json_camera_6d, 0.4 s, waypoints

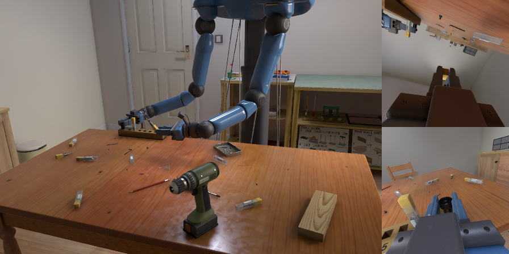R -379 -22 1790, -56 32 -76, -82 -16 54, 30. L -145 17 1494, -94 2 34, -29 46 -84, 16. Base. Camera 1367, -3 -95 -32
{"right": {"position": [-0.379, -0.022, 1.790], "rotation": [-0.052, -0.935, -0.351, -0.824, -0.158, 0.545], "gripper": 0.030}, "left": {"position": [-0.145, 0.017, 1.494], "rotation": [0.170, 0.890, 0.423, -0.292, 0.456, -0.841], "gripper": 0.016}, "base": [0.000, 0.000, 0.000]}

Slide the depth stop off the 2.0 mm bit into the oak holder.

{"right": {"position": [-0.379, -0.022, 1.791], "rotation": [-0.054, -0.934, -0.353, -0.824, -0.158, 0.545], "gripper": 0.045}, "left": {"position": [-0.145, 0.017, 1.493], "rotation": [0.170, 0.890, 0.424, -0.292, 0.456, -0.841], "gripper": 0.000}, "base": [0.000, 0.000, 0.000]}
